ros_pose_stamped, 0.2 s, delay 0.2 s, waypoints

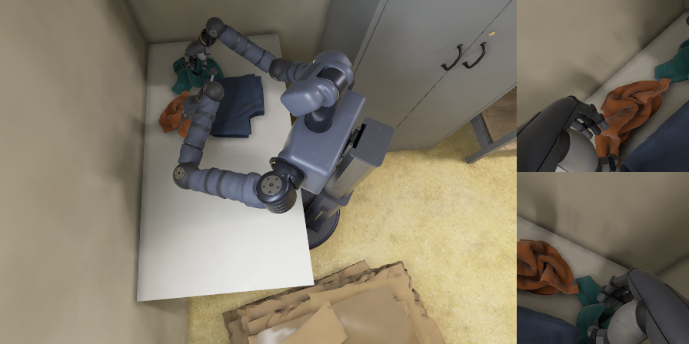R 663 -196 963, -4 11 -99, 93 37 0, 36, tips 15 21 124, 21 72 125, 4 72 125, -13 72 122, -28 74 109. L 544 -1 962, 3 -7 -100, -93 -38 0, 36, tips 15 -22 124, 21 -72 125, 4 -72 125, -12 -73 122, -28 -75 109. Base. Camera -4 444 2025, 17 -28 -94, -89 -46 -2
right_pose: {position: {x: 0.6633, y: -0.1965, z: 0.9625}, orientation: {x: -0.559, y: -0.827, z: -0.032, w: 0.046}}
right_gripper: {position: 0.0358}
right_thumb: {thumb_x: 0.0152, thumb_y: 0.0214, thumb_z: 0.1241}
right_index: {index_x: 0.0208, index_y: 0.0725, index_z: 0.1253}
right_middle: {middle_x: 0.0040, middle_y: 0.0720, middle_z: 0.1251}
right_ring: {ring_x: -0.0126, ring_y: 0.0722, ring_z: 0.1215}
right_little: {little_x: -0.0278, little_y: 0.0744, little_z: 0.1091}
left_pose: {position: {x: 0.5437, y: -0.0007, z: 0.9621}, orientation: {x: 0.829, y: -0.559, z: 0.031, w: 0.019}}
left_gripper: {position: 0.0357}
left_thumb: {thumb_x: 0.0148, thumb_y: -0.0216, thumb_z: 0.1244}
left_index: {index_x: 0.0210, index_y: -0.0722, index_z: 0.1255}
left_middle: {middle_x: 0.0041, middle_y: -0.0723, middle_z: 0.1252}
left_ring: {ring_x: -0.0121, ring_y: -0.0726, ring_z: 0.1216}
left_little: {little_x: -0.0277, little_y: -0.0746, little_z: 0.1089}
base: {forward: 0.0000, left: 0.0000, turn_left: 0.000}

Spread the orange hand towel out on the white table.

right_pose: {position: {x: 0.6619, y: -0.1969, z: 0.9639}, orientation: {x: -0.559, y: -0.827, z: -0.032, w: 0.047}}
right_gripper: {position: 0.0361}
right_thumb: {thumb_x: 0.0151, thumb_y: 0.0215, thumb_z: 0.1240}
right_index: {index_x: 0.0208, index_y: 0.0726, index_z: 0.1254}
right_middle: {middle_x: 0.0040, middle_y: 0.0719, middle_z: 0.1251}
right_ring: {ring_x: -0.0122, ring_y: 0.0720, ring_z: 0.1214}
right_little: {little_x: -0.0277, little_y: 0.0745, little_z: 0.1090}
left_pose: {position: {x: 0.5421, y: -0.0007, z: 0.9632}, orientation: {x: 0.829, y: -0.559, z: 0.030, w: 0.020}}
left_thumb: {thumb_x: 0.0147, thumb_y: -0.0217, thumb_z: 0.1244}
left_index: {index_x: 0.0210, index_y: -0.0724, index_z: 0.1256}
left_middle: {middle_x: 0.0041, middle_y: -0.0722, middle_z: 0.1251}
left_ring: {ring_x: -0.0120, ring_y: -0.0726, ring_z: 0.1215}
left_little: {little_x: -0.0276, little_y: -0.0741, little_z: 0.1088}
base: {forward: 0.0131, left: 0.0000, turn_left: 0.002}
